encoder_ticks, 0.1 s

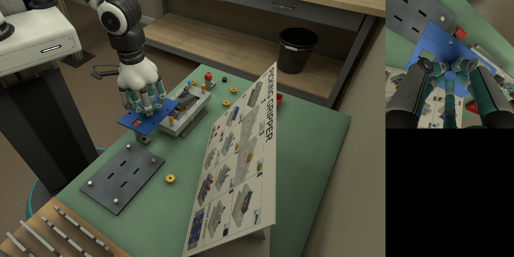R joints -35 23 119 -2 32 -56, 451 274 151, 8 4 -100, -6 100 4, 18, tips 0 -15 146, 15 -5 146, 10 14 146, -10 14 146, -15 -5 146. Torso joints 775. Base. Camera 961 76 636, -56 38 -73, 58 82 -2
1645,2312,3407,2029,2412,1407,18,0,-15,146,15,-5,146,10,14,146,-10,14,146,-15,-5,146,775,0,0,2048

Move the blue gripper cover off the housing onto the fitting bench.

1708,2356,3344,2041,2461,1335,3,0,6,132,-14,5,123,-9,-10,124,10,-11,124,14,5,124,775,0,0,2048
